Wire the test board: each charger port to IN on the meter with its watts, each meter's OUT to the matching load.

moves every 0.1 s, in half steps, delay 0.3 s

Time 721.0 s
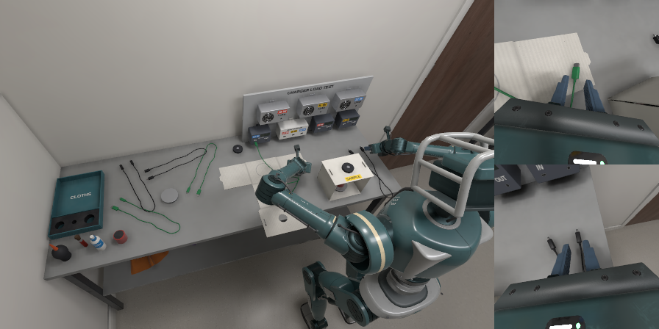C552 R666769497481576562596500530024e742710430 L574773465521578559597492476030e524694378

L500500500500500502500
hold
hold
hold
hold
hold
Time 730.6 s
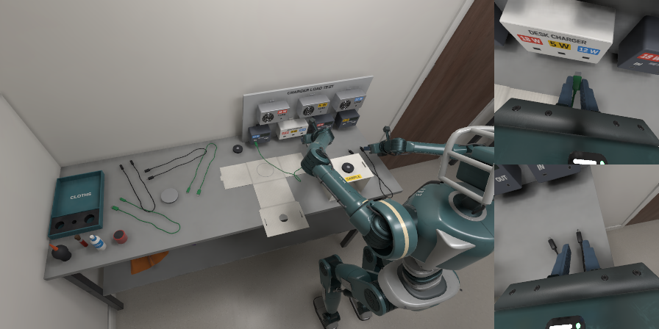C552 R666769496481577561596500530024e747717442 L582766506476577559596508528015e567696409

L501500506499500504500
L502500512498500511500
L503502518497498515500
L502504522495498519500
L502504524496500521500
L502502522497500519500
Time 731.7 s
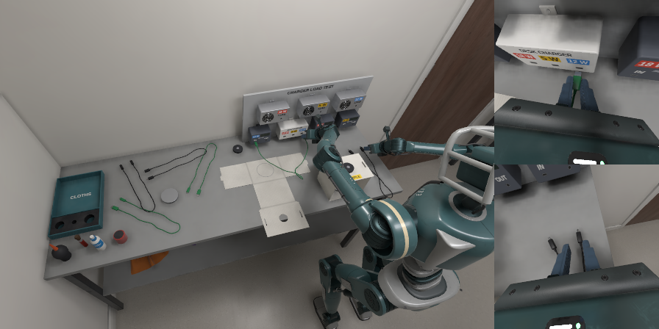C552 R666769496481577561596500530024e747717442 L583767513461574555592527528015e581700416

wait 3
L498502502
L497502505
L497502507
L496500509
L496500511
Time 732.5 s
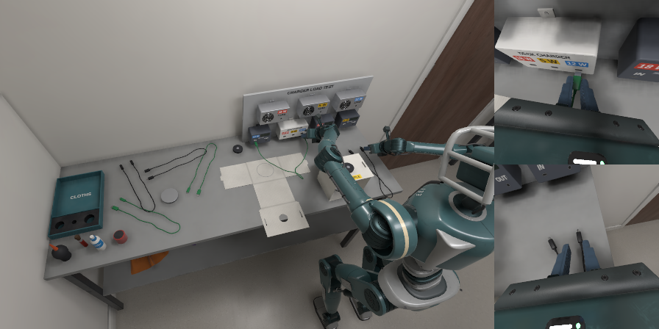C552 R666769496481577561596500530024e747717442 L583768513461574555592527528015e582700416

L498498511
hold
L497498507
L497498507502500502500
hold
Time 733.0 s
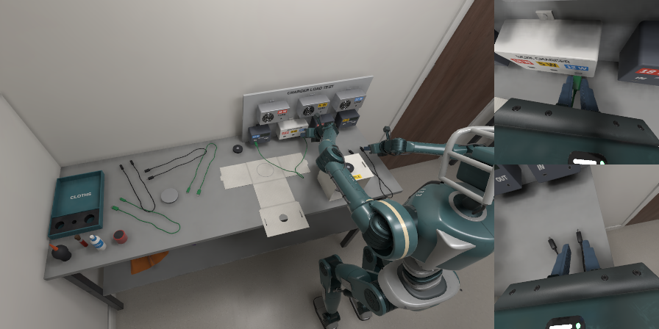C552 R666769496481577561596500530024e747717442 L582768515461574555592527528015e584702417

hold
L494498513
L493496520
L492496524
L491496528
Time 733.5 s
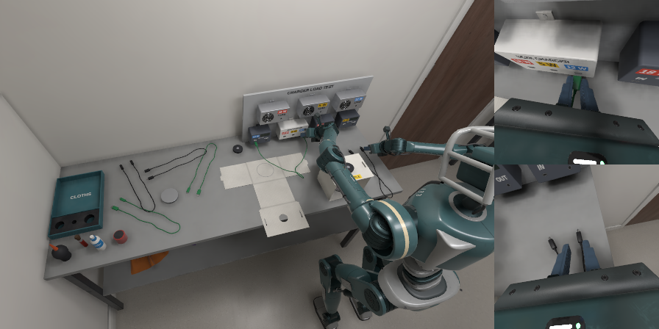C552 R666769496481577561596500530024e747717442 L582768515461574554592527528015e584702417

L492494522
hold
L494496513
L496498503506502501510
L498498502506502501508
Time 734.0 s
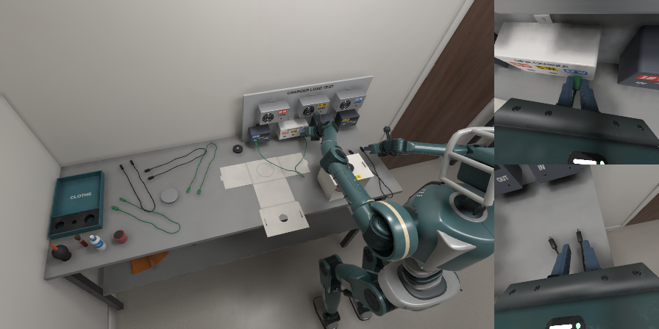C552 R666769496481577562596500530024e747717442 L582768516461576553592528528015e587704418

hold
hold
L500498498
L504496487500500500500
L508492476
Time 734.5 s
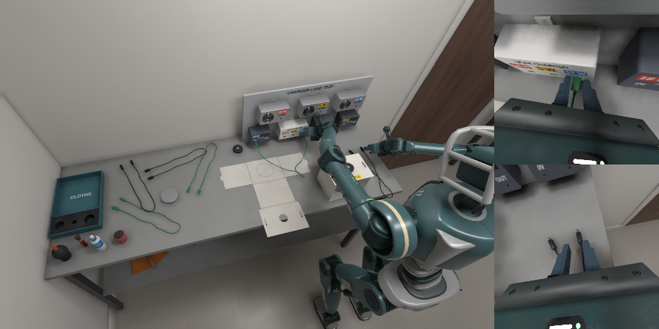C552 R666769497481577561596500530024e747717442 L582768517461574555592527528023e585703418

L509490470
L507488472
L503494481
L501498494
hold
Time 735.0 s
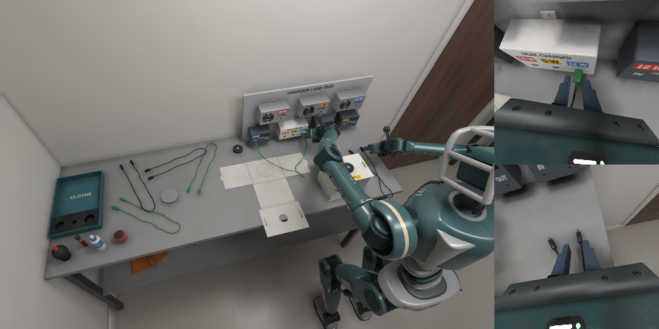C552 R666769496481577561596500530024e747717442 L583766511461573556592527528023e579698416

hold
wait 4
R499508508
R499518518
R497530527
R496536533
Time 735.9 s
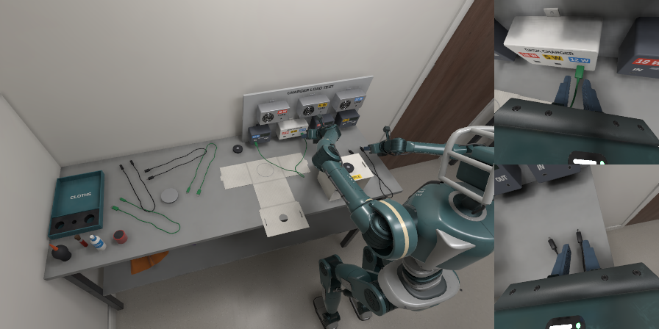C552 R666769497481577561596500530024e747717442 L584765510461573555592527528023e578697415

R497534527500498500500
R497530517
R499524508
R500520502
R500514500
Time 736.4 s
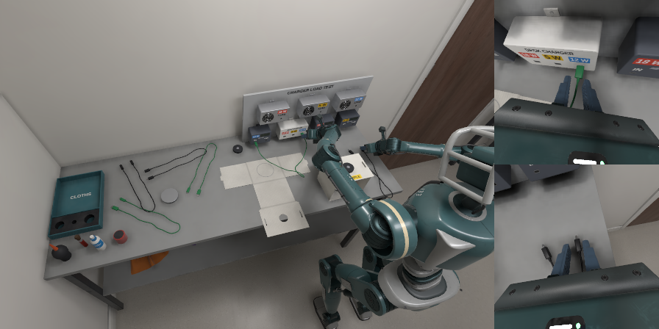C552 R665777504481577561595499530024e743720443 L584765510461573555592527528023e578697415

R500510500
R500506500
hold
hold
R500506500500500500476
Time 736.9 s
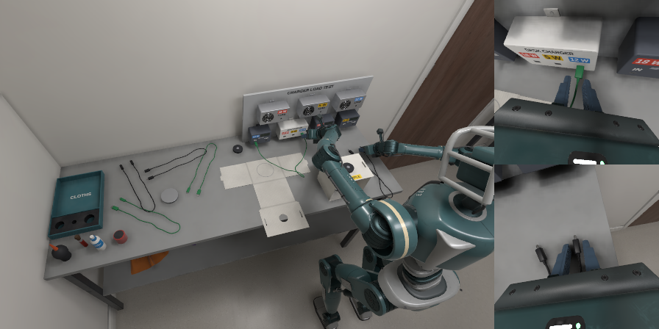C552 R665781504481576561595500530024e743722442 L584765510461573555592527528023e578697415

hold
hold
hold
hold
hold
hold
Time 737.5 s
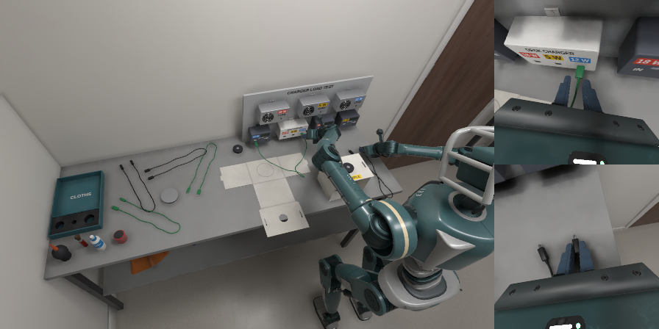C552 R664781504480576562595500531011e742722442 L583765510461573555592527528023e578697415

hold
R507498503 L502494498
R507488503 L503484493500504500500
R501468506 L507470480504510497500
R496450513 L508458466505516495504
R495438527e494464513 L513450449509524492500e426444455
R494434544 L521444437510528490500
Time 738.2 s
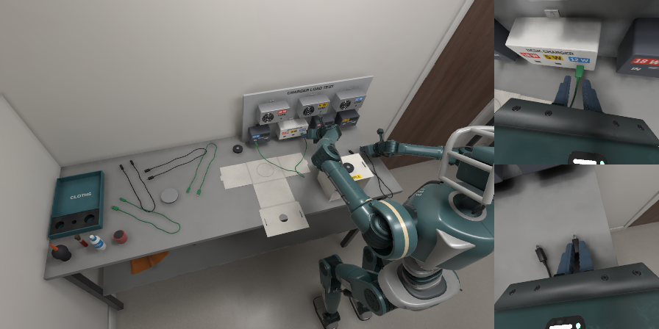C552 R665780504481576561595500530011e743721443 L584763509462573557592527526023e574694414

R491444561498502500500 L522444431512530490500
R490464575 L522446431512532488500
R489488581 L522446433512532488500
R488508579 L522444433514532487500e437482422
R490520565 L522442433516530487500e442486419
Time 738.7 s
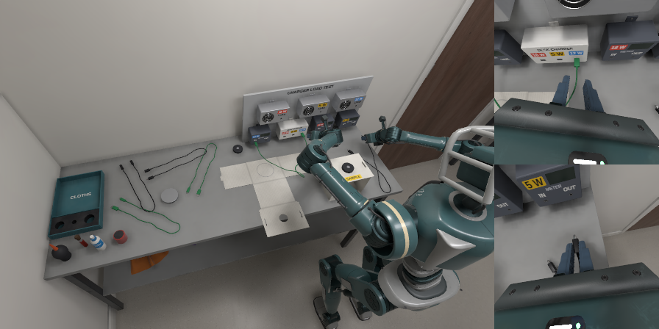C552 R663765515481577561596500530011e737713447 L589749495482569571598519506027e554682398

R493524548502500500500 L520444433516530487500e445494415
R495520529 L522444433516530485500e451500413
R497514515 L522444435516530485500
L520442435516530485500
L521444437516530485500
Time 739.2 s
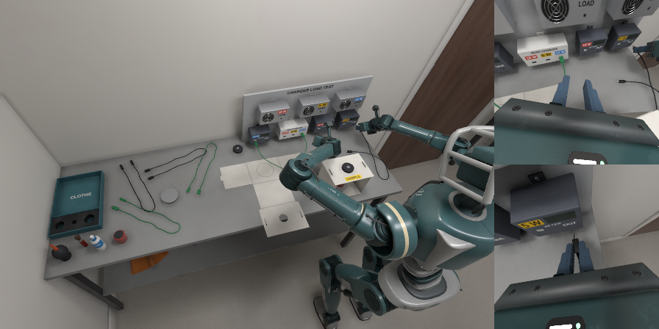C552 R660768533481577561596500529011e724714448 L594733477511558581598509481027e539680376

L519448439516528485500
L516452446516524485500e483514428
L511464459512518490500e490514449
L508478476507512493500e495512471
L504490489e497504486
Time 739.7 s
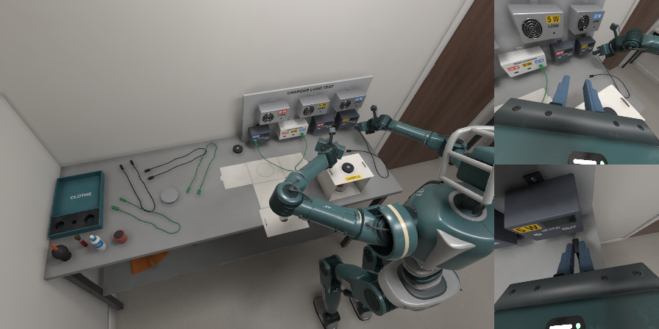C552 R660769534481577561596500530011e723715448 L599719460539543582590502456027e532682355

hold
L500500500
hold
hold
hold
